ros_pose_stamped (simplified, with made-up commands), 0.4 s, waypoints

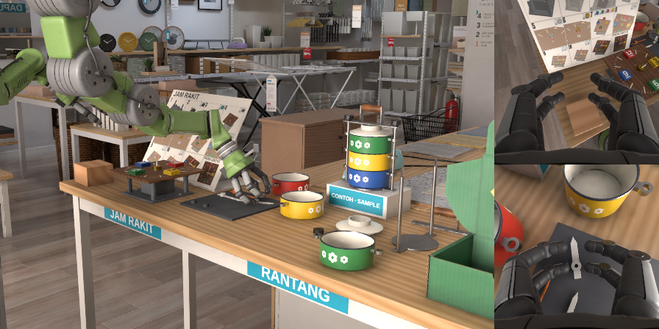R 594 -347 18, 13 -60 -79, -98 -21 0, 22, tips 18 -19 131, 18 19 131, -18 19 130, -18 -19 130. L 568 235 207, 61 -46 -64, -60 -80 0, 40, tips 18 28 146, 18 -28 146, -18 -28 146, -18 28 146. Base. Camera -736 -1157 462, 82 53 -22, 54 -84 0
right_pose: {position: {x: 0.5940, y: -0.3474, z: 0.0179}, orientation: {x: 0.734, y: -0.596, z: 0.254, w: 0.204}}
right_gripper: {position: 0.0216}
right_thumb: {thumb_x: 0.0184, thumb_y: -0.0190, thumb_z: 0.1309}
right_index: {index_x: 0.0184, index_y: 0.0186, index_z: 0.1306}
right_middle: {middle_x: -0.0184, middle_y: 0.0187, middle_z: 0.1302}
right_ring: {ring_x: -0.0184, ring_y: -0.0191, ring_z: 0.1302}
left_pose: {position: {x: 0.5681, y: 0.2348, z: 0.2073}, orientation: {x: 0.860, y: -0.288, z: 0.399, w: 0.136}}
left_gripper: {position: 0.0399}
left_thumb: {thumb_x: 0.0185, thumb_y: 0.0279, thumb_z: 0.1463}
left_index: {index_x: 0.0184, index_y: -0.0280, index_z: 0.1465}
left_middle: {middle_x: -0.0184, middle_y: -0.0278, middle_z: 0.1464}
left_ring: {ring_x: -0.0184, ring_y: 0.0279, ring_z: 0.1464}
base: {forward: 0.0000, left: 0.0000, turn_left: 0.000}

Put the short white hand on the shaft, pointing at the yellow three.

right_pose: {position: {x: 0.5942, y: -0.3473, z: 0.0174}, orientation: {x: 0.736, y: -0.595, z: 0.252, w: 0.202}}
right_gripper: {position: 0.0108}
right_thumb: {thumb_x: 0.0184, thumb_y: -0.0130, thumb_z: 0.1309}
right_index: {index_x: 0.0184, index_y: 0.0136, index_z: 0.1306}
right_middle: {middle_x: -0.0184, middle_y: 0.0138, middle_z: 0.1312}
right_ring: {ring_x: -0.0184, ring_y: -0.0142, ring_z: 0.1312}
left_pose: {position: {x: 0.5684, y: 0.2350, z: 0.2074}, orientation: {x: 0.859, y: -0.291, z: 0.400, w: 0.136}}
left_gripper: {position: 0.0401}
left_thumb: {thumb_x: 0.0185, thumb_y: 0.0275, thumb_z: 0.1463}
left_index: {index_x: 0.0184, index_y: -0.0281, index_z: 0.1464}
left_middle: {middle_x: -0.0184, middle_y: -0.0279, middle_z: 0.1463}
left_ring: {ring_x: -0.0184, ring_y: 0.0278, ring_z: 0.1462}
base: {forward: 0.0003, left: -0.0002, turn_left: 0.000}
